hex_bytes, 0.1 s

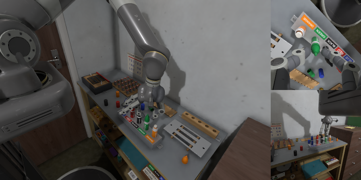R 67 447 460, -4 100 0, -98 -4 17, 25, tips 0 -25 176, 30 124 157, 0 23 178, -30 125 157. Base. Camera 584, 1 55 83, 100 -2 0

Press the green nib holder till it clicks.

800800800800800800D988008267FF8008008008007DD808800800800800800800
